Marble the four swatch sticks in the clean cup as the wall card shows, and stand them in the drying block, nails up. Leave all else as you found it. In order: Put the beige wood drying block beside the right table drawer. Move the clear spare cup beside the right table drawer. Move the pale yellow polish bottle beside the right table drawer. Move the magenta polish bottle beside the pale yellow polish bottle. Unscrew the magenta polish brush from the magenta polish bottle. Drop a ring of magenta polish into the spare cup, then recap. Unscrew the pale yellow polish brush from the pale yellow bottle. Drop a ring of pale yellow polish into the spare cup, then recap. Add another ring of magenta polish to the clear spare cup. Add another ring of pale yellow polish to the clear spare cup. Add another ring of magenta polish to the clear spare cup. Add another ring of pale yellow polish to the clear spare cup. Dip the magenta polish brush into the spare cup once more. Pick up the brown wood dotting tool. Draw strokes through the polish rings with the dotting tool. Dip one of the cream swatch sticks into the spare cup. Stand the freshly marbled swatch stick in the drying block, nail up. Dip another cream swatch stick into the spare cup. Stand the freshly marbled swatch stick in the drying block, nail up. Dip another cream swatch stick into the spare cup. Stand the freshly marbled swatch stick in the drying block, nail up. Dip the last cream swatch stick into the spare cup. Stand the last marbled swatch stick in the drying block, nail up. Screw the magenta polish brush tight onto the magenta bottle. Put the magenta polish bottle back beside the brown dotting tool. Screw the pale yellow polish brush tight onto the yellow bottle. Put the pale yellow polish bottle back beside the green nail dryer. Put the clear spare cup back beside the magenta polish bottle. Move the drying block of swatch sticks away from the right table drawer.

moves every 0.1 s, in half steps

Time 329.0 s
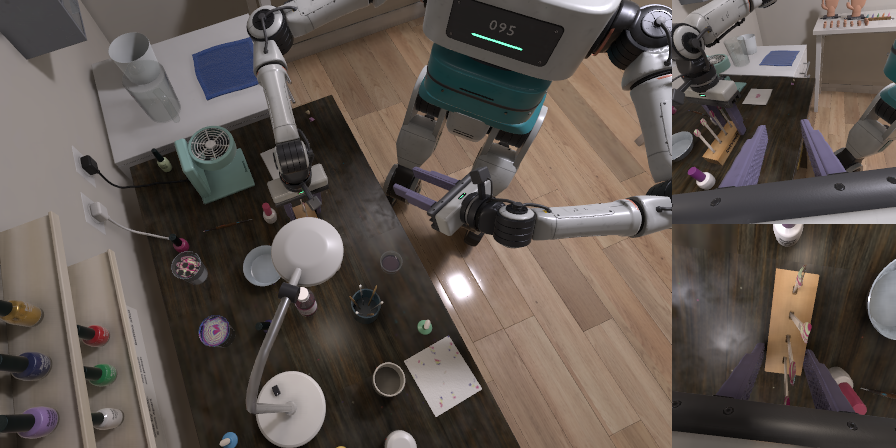C566 R471744364500600500407500462052e458665437 L531700364441550563573500568050e645668332

R500480500
R500468500500500500495
R502458504
R508452513500500500495e491474511
R516454526
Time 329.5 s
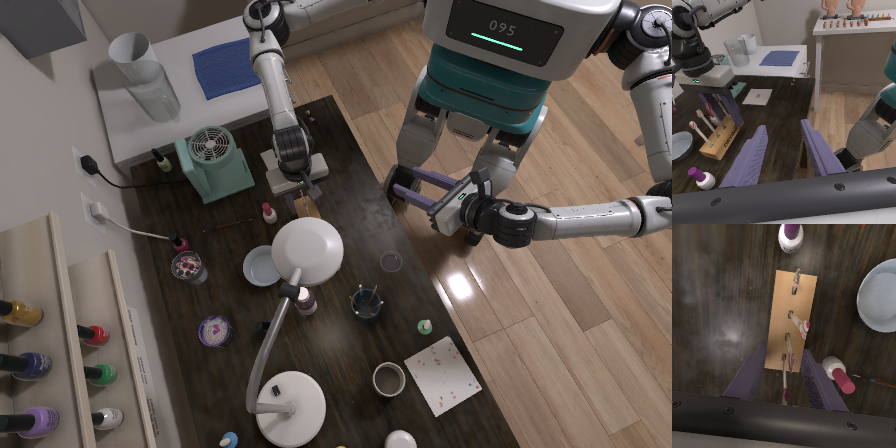C566 R472734366499600500407499462049e457661439 L531700364441550563573500568050e645668332

R528464545
R536472560
R541474567
R543474571502500498500
R543474571
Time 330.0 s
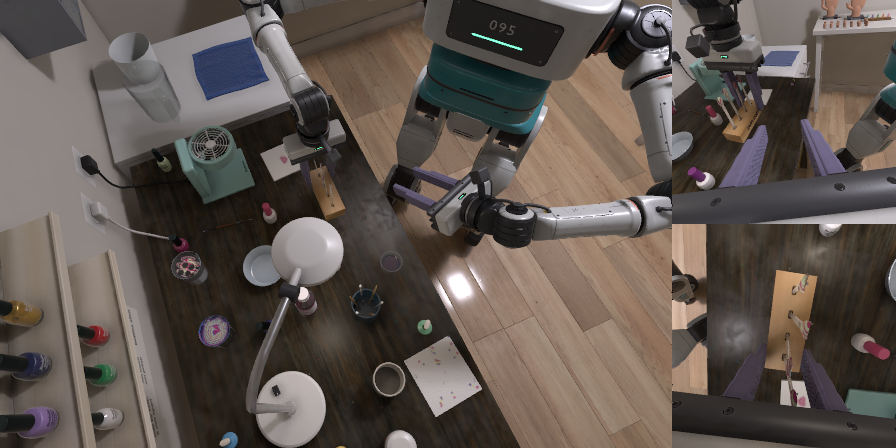C566 R483726383499600500407499462049e453657451 L531700364441550563573500568050e645668332

R543476571
R541476569
R539478566
R535480556
R530482546
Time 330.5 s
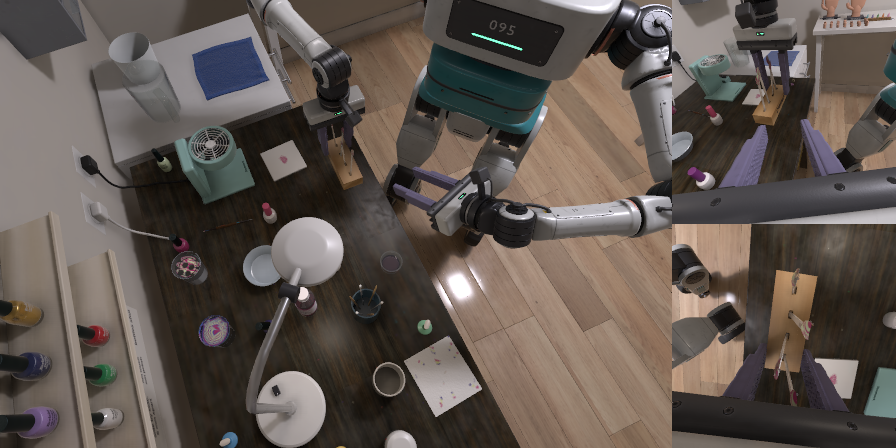C566 R493720400500600500407500462049e452655463 L531700364441550563573500568050e645668332

R523486537
R518488532
R513492523
R510494513
R505498505
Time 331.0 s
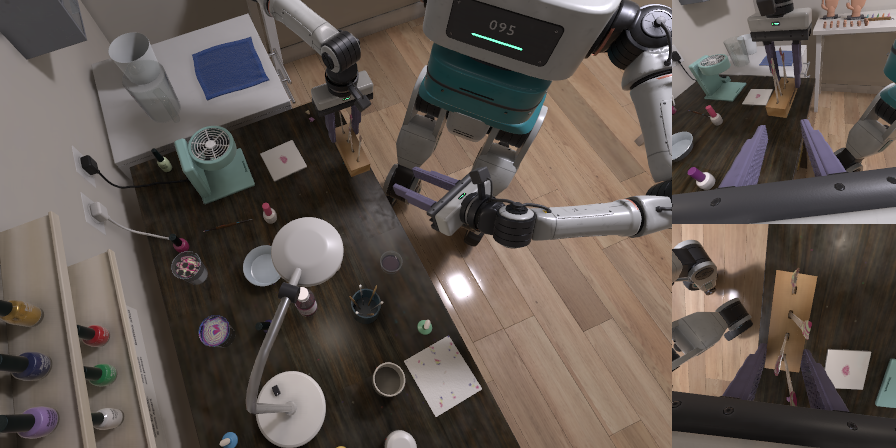C566 R497718407500600500407500462049e453653467 L531700364441550563573500568050e645668332

hold
hold
B504500502
B517500507
B533500513
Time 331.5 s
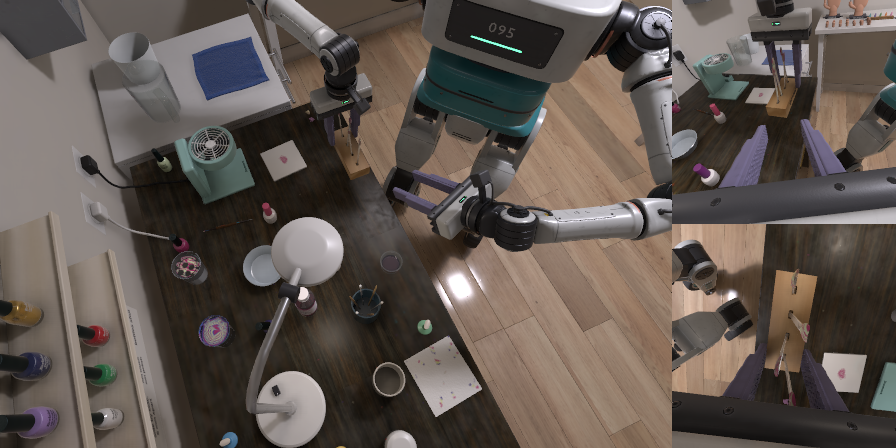C566 R496718404500600500408500462049e451653464 L531700361440550562572500569050e645668330

B544501518
B547501520
B542501518
B530500512
B514500506
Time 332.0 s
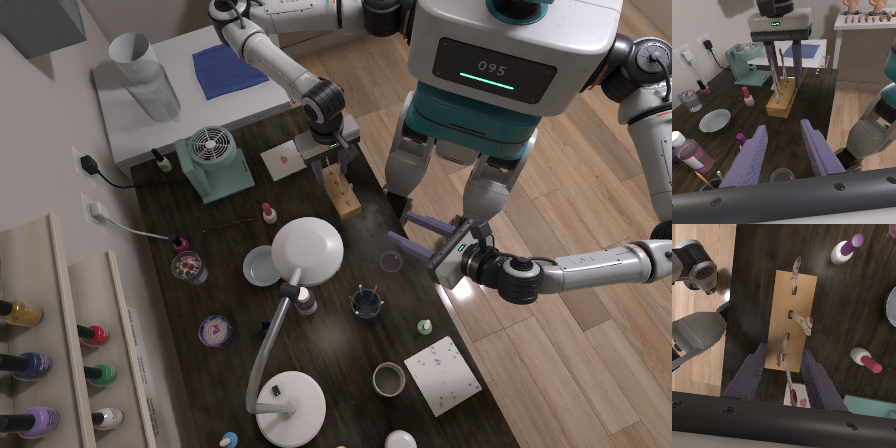C566 R489718377500600501410501456049e441653435 L526701337436550559568500573050e643668314

B511500511
R502496504 B521501524
L501502496 B533501535
L501504492 B534501535
B524500524
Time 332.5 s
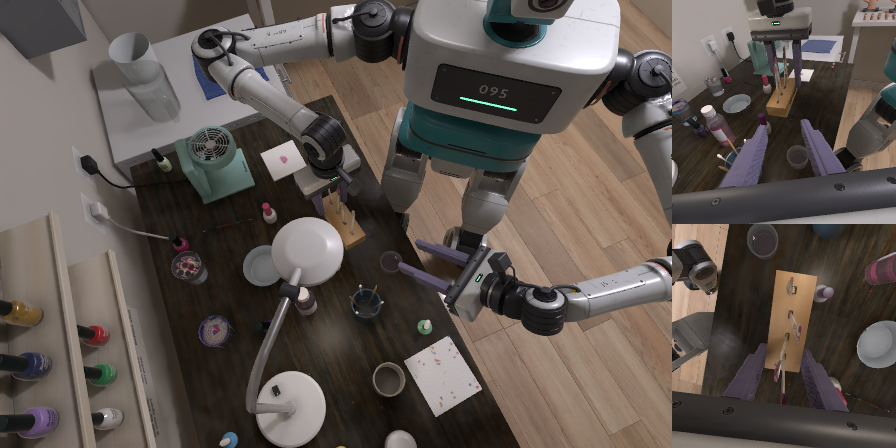C566 R490718355500600501415501447049e436653410 L531701318431550552560500580050e648668308

hold
L499498506
hold
hold
hold
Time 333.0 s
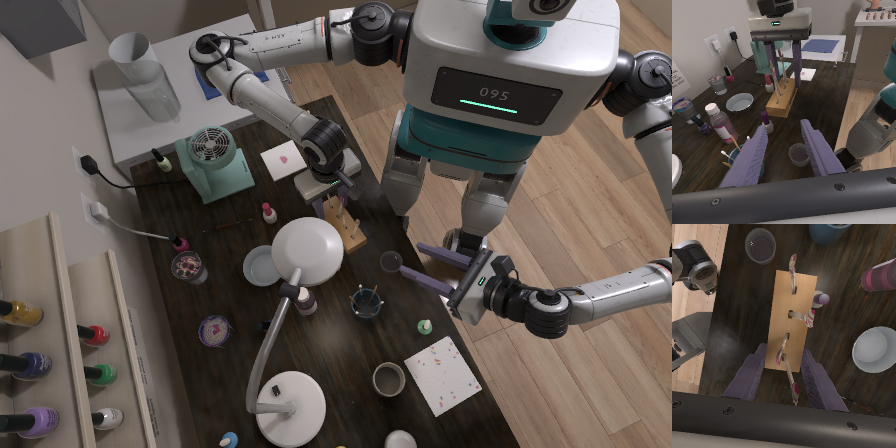C566 R490718355500600500415500447049e435653406 L531700318431550552560500580050e649668307

hold
R494492497
R487484492 L500500500
R476474485
R465466480500502500500
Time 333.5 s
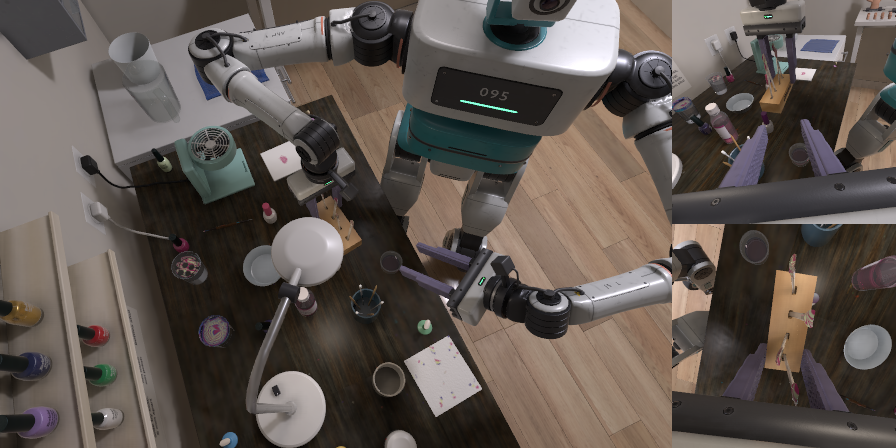C566 R487715353500600500415500447049e435652407 L531700318431550552560500580050e649668307

R454456474
R446448469500502500500
R438446470500504500500
R430452471
R422458474498504502500
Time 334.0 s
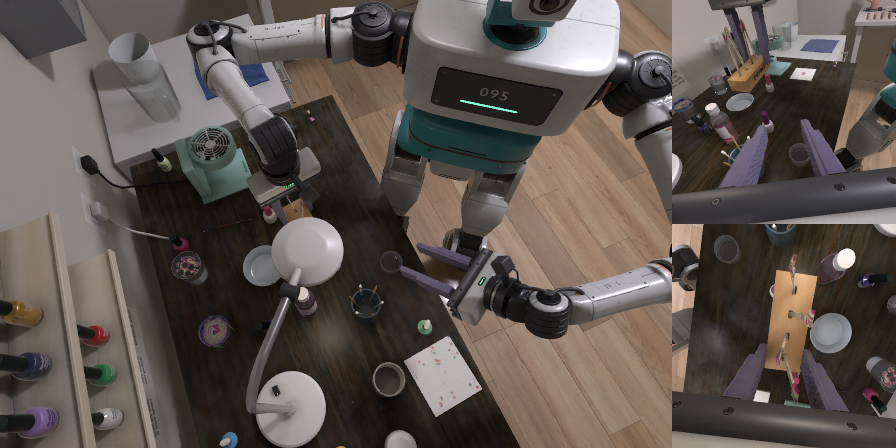C566 R471702345501600501414501449049e435649409 L531700318431550552560500580050e649668307

R417466479
R413472485498504502500
R412478489
R411482495500504500500
R411486501
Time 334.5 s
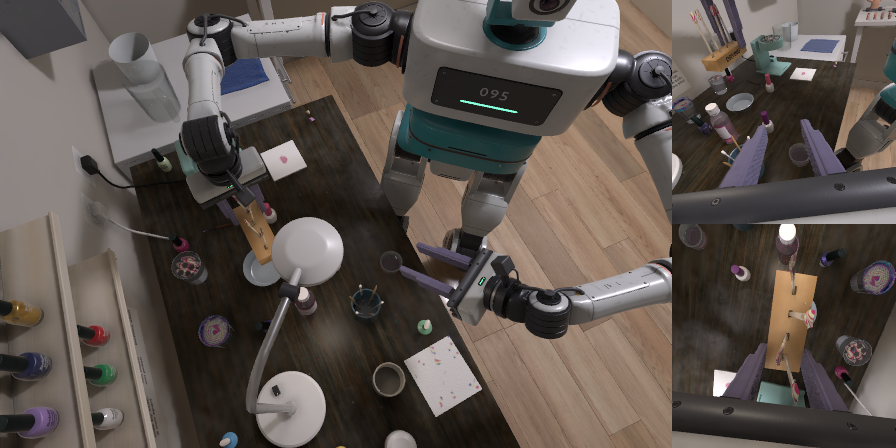C566 R445694342501600501412501452049e435648412 L531700318431550552560500580050e649668307

R410492508498504502500
R409498512
R410502518500504502500
R412506523
R415512527500504502500
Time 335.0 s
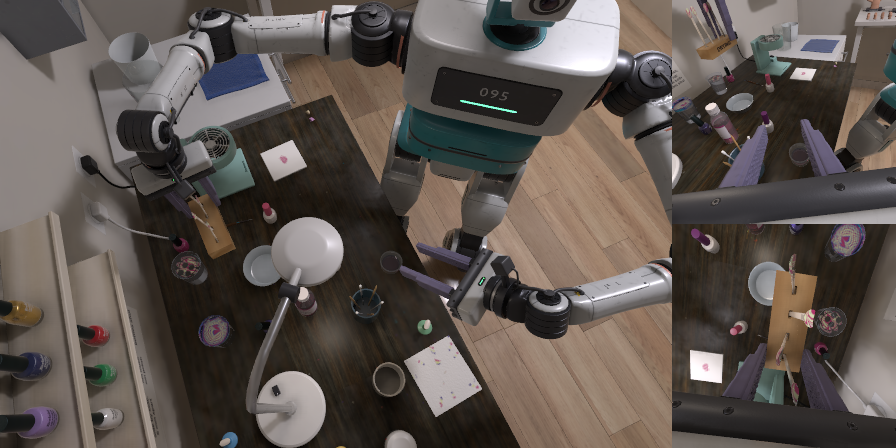C566 R423694345501600501411501454049e435648416 L531700318431550552560500580050e649668307

R415516531498504502500
R420522535
R422526538500502500500
R425530542500504500500
R429534542
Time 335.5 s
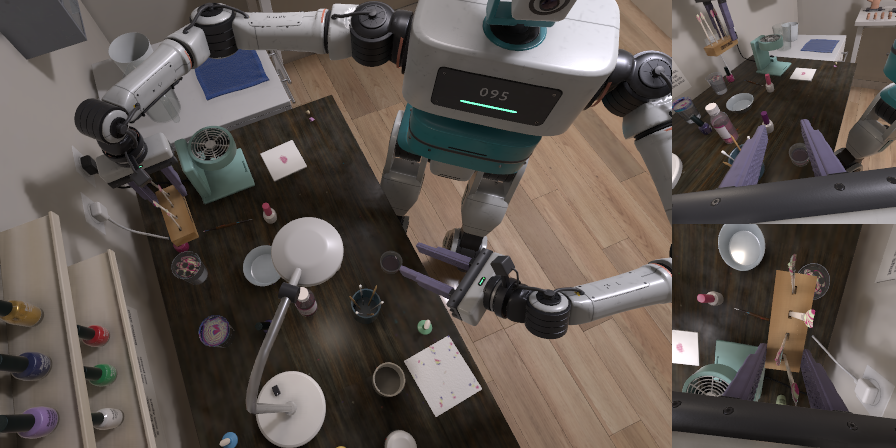C566 R399702356501600501409501458049e435648420 L531700318431550552560500580050e649668307

R433540545500502502500
R435546545500504502500
R441552546
R447558545
R453560544
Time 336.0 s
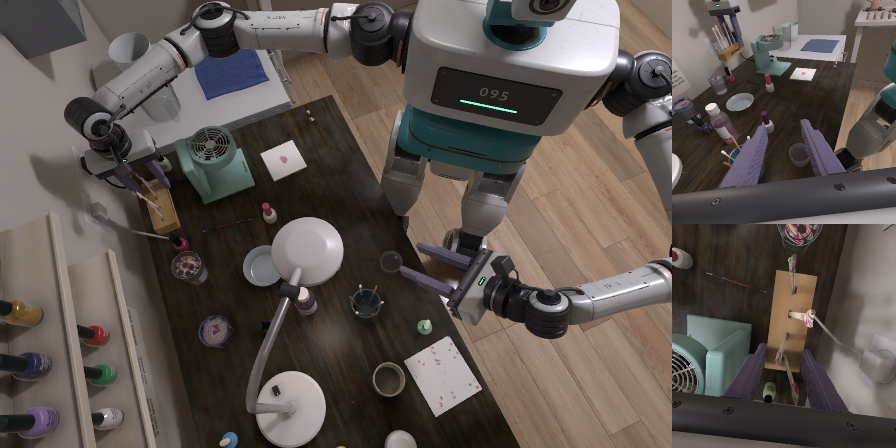C566 R383716369500600501409501459049e435650422 L531700318431550552560500580050e649668307

R455562544498502500500
R457560544
R461558541500502502500
R470554532
R477548523500502500500e500508482
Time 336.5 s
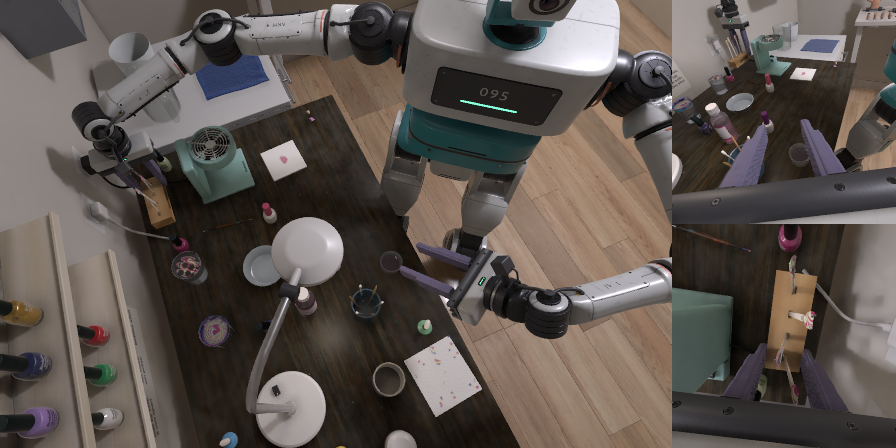C566 R374731379500600500408500460049e435653421 L531700318431550552560500580050e649668307

R486546514
R493542505
R500538502
R500528500
R500518498
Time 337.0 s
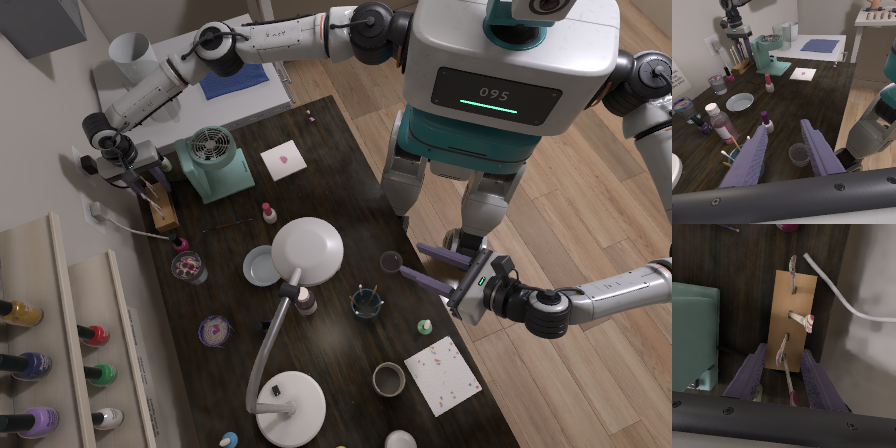C566 R372742381500600500408500461049e435656416 L531700318431550552560500580050e649668307

R502516500
hold
R502518500500500500519
hold
hold
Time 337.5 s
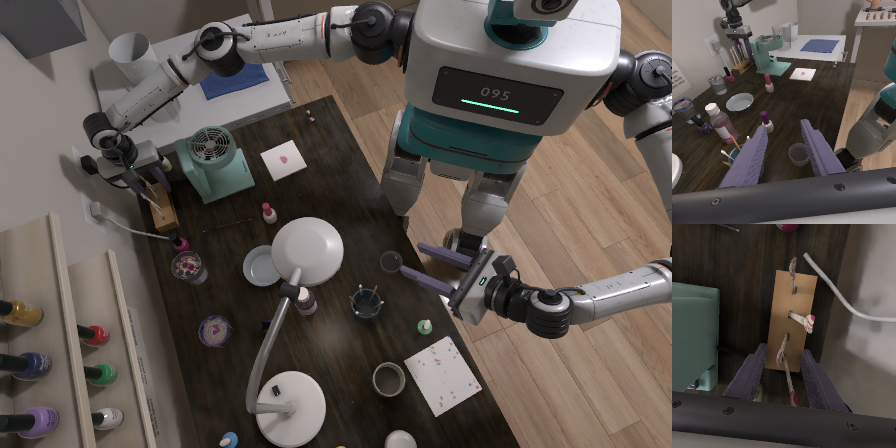C566 R372742381500600500408500461049e435656416 L531700318430550552560500580050e649668307

hold
hold
hold
R500496500
hold
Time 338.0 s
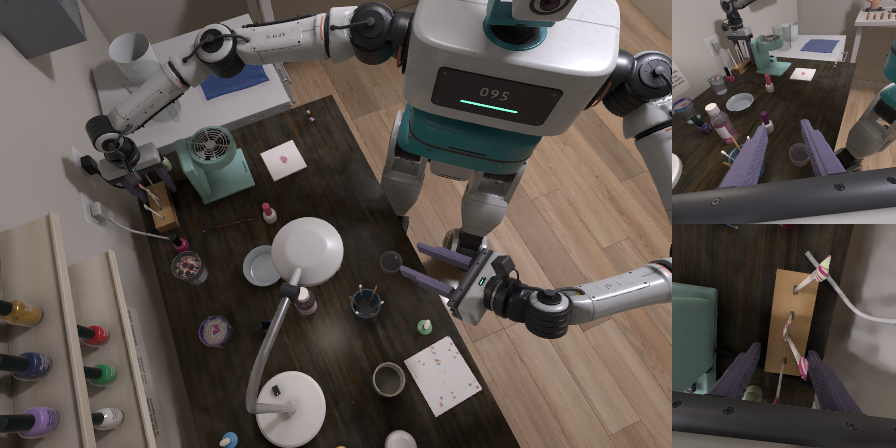C566 R372744381500600500408500461068e435657416 L531700318431550552560500580050e649668307

hold
hold
R500484500
R500466500
R500442500
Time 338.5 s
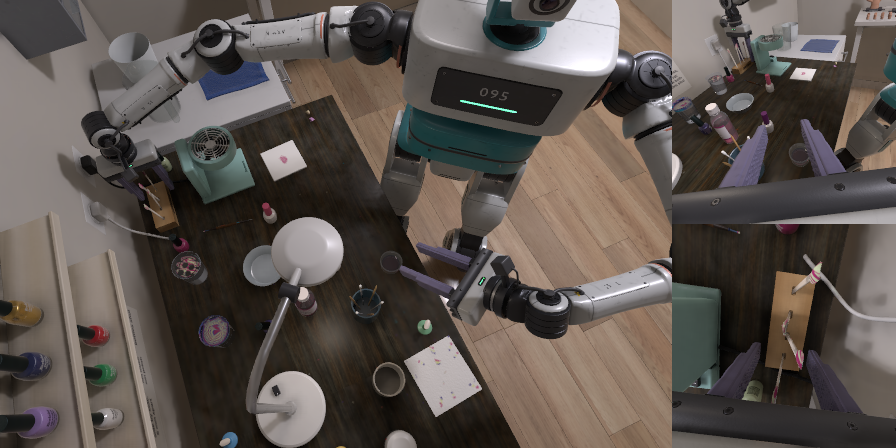C566 R372739381500600500408500461068e435656417 L531700318431550552560500580050e649668307

R500428500
R500420502
R500418500
R500416500
R504418498
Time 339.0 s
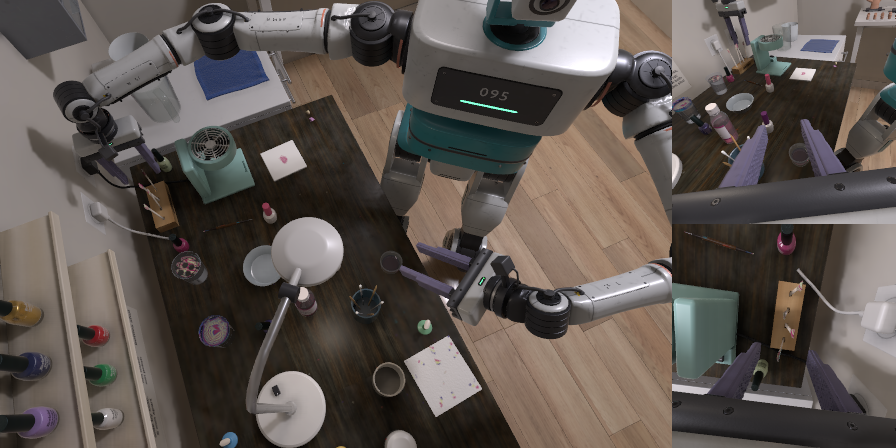C566 R372717381500600500408500461068e435650421 L531700318431550552560500580050e649668307

R517426492500502500500
R536436479498506498492
R568454461496512499500
R594472445492516499500
R609480437492518497500
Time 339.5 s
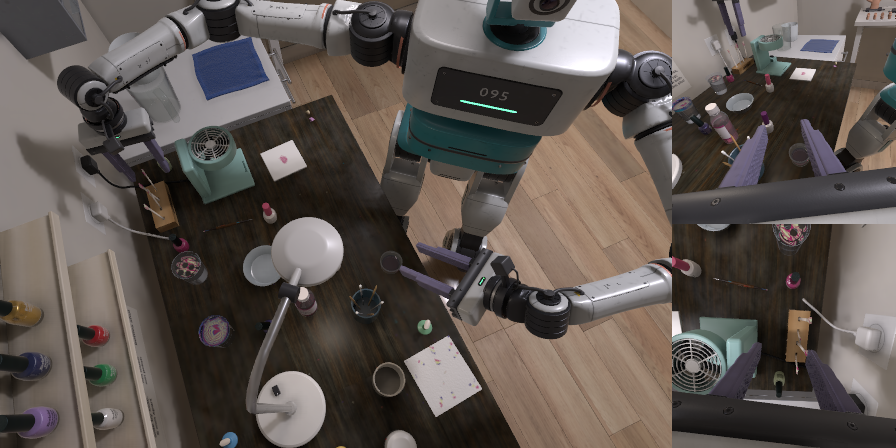C566 R385704373499600497405498469066e436647430 L531700318431550552560500580050e649668307

R613482435489518495500
R612484433489518495500
R613482435489518495500
R613482435489518495500
R612482433489518495500
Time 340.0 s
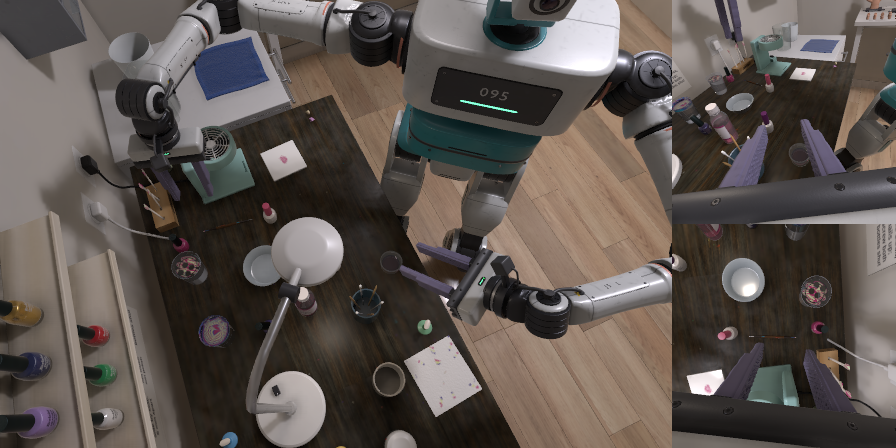C566 R418698354499599487401497487060e437646434 L531700318431550552560500580050e649668307

R612480433489518495500
R610480433489518495500
R603482438490518497500
R595484443492516497500
R579486453494512497500e495496458 Le500500500
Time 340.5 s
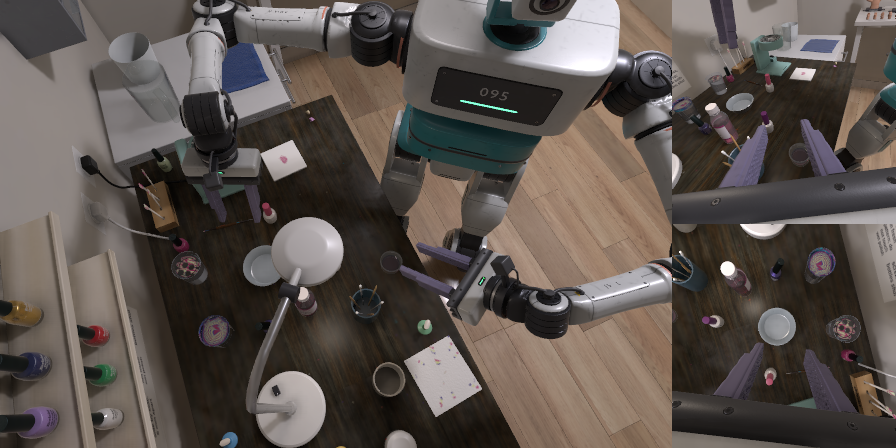C566 R446693337498598479400499503060e435647425 L531700318431550552560500580050e649668307

R562488464494510497500
R543490476496508499500
R526498486498504498500
R513500492
hold
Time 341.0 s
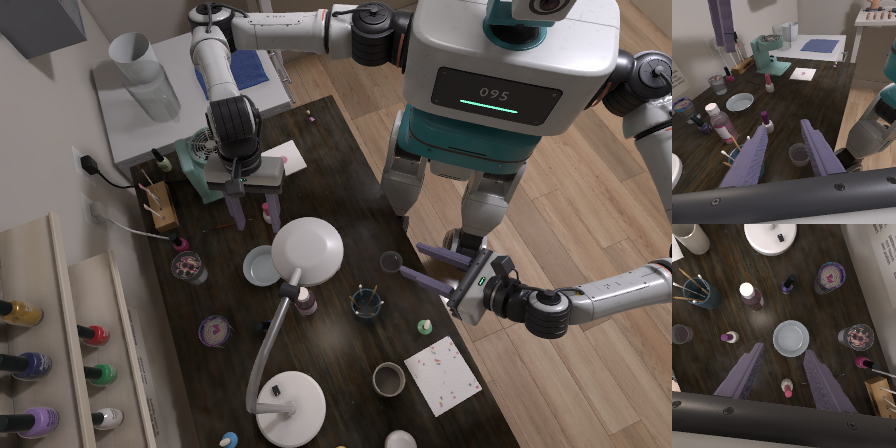C566 R455692333498597476400500508060e435646418 L531700318431550552560500580050e649668307

hold
hold
hold
hold
hold
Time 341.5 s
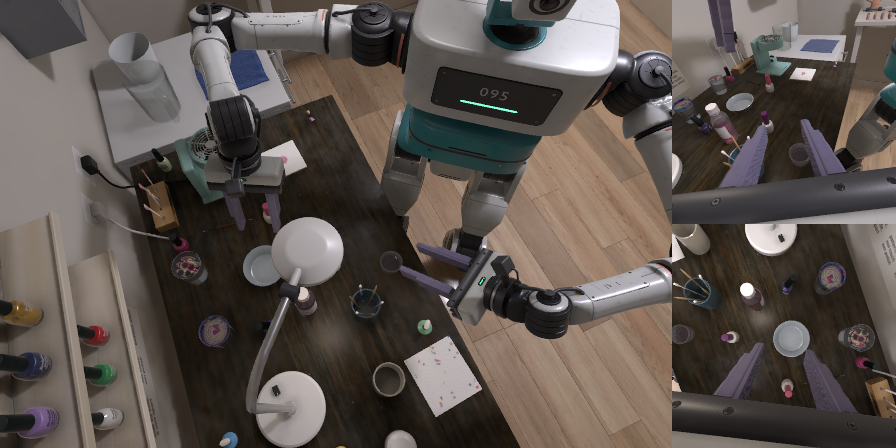C566 R455692333498597476400500508060e435646418 L531700318431550552560500580050e649668307

hold
hold
hold
hold
hold
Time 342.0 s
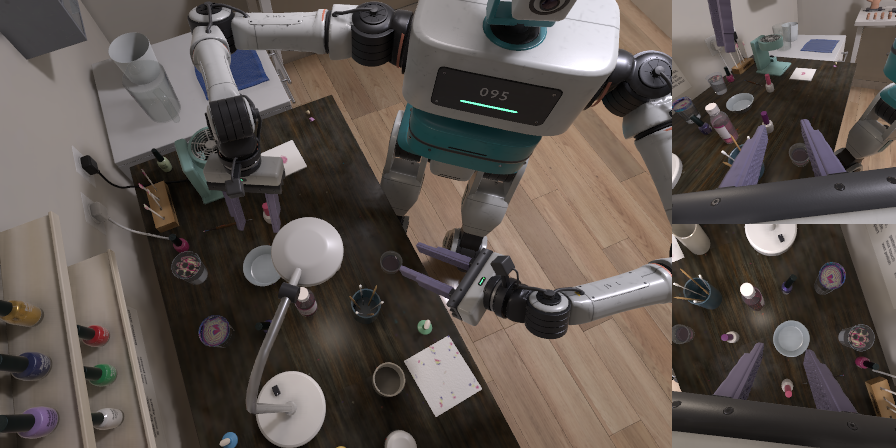C566 R455692333498597476400500508060e435646418 L531700318431550552560500580050e649668307

hold
hold
hold
hold
hold
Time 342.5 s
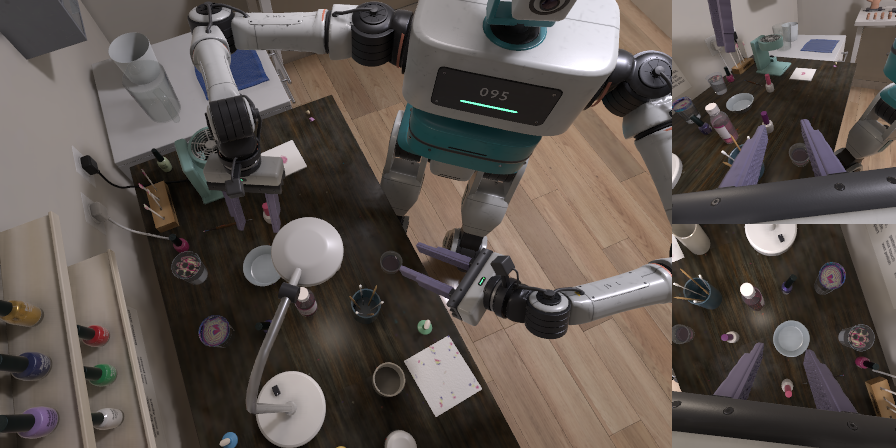C566 R455692333498597476400500508060e435646418 L531700318431550552560500580050e649668307

done
